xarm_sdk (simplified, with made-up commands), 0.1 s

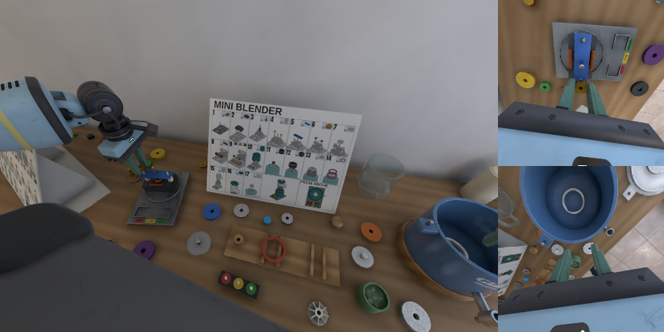R 463 -336 215, 0 1 -100, -50 -87 -1, 38. L 429 472 126, -1 0 -100, -99 -17 1, 23. Base. Head 22 48. Camera 193 30 554, 62 25 -74, 37 -93 0
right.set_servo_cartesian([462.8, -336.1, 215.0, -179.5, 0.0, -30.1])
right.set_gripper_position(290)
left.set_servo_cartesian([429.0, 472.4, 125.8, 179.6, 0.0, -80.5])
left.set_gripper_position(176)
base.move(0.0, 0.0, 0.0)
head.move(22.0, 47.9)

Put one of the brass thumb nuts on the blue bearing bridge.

right.set_servo_cartesian([462.7, -336.2, 215.1, -179.5, 0.0, -30.1])
left.set_servo_cartesian([429.0, 472.3, 115.8, 179.7, 0.1, -80.5])
left.set_gripper_position(128)
base.move(0.0, 0.1, 0.0)
